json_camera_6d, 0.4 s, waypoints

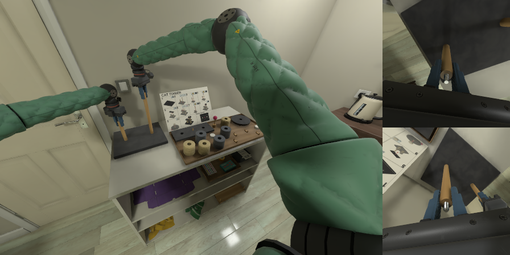R -291 -193 791, -1 82 57, -27 55 -79, 21. L -453 -21 812, 0 82 57, 98 11 -15, 20. Base. Head -22 34. Camera 1463, 1 -82 -57
{"right": {"position": [-0.291, -0.193, 0.791], "rotation": [0.963, 0.158, -0.218, -0.269, 0.548, -0.792], "gripper": 0.021}, "left": {"position": [-0.453, -0.021, 0.812], "rotation": [0.186, -0.556, 0.810, 0.982, 0.109, -0.151], "gripper": 0.020}, "base": [0.000, 0.000, 0.000], "head": [-0.388, 0.595]}

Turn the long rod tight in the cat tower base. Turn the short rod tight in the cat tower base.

{"right": {"position": [-0.292, -0.193, 0.790], "rotation": [0.964, 0.156, -0.216, -0.266, 0.548, -0.793], "gripper": 0.047}, "left": {"position": [-0.453, -0.021, 0.813], "rotation": [0.190, -0.559, 0.807, 0.982, 0.111, -0.154], "gripper": 0.047}, "base": [0.000, 0.000, 0.000], "head": [-0.386, 0.595]}
